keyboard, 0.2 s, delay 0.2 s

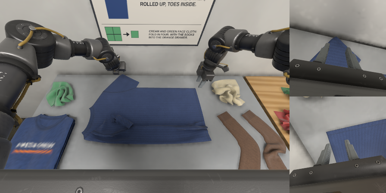R 336 560 501, 0 100 0, -1 0 -100, 39. L -168 558 614, 0 82 58, 100 0 -1, 45. Base. Head 0 54. Camera 1488, 0 81 58, 100 0 0

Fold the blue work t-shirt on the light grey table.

R> a1 f20 L> f21
